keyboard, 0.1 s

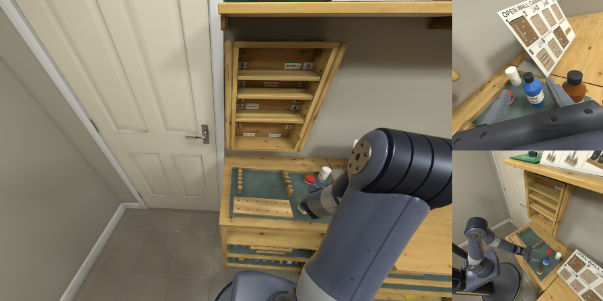R 459 553 397, 73 36 59, 63 0 -78, 67. Base. Camera 1563, 0 65 76, 100 0 0

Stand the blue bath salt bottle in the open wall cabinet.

> d8 f10 w6
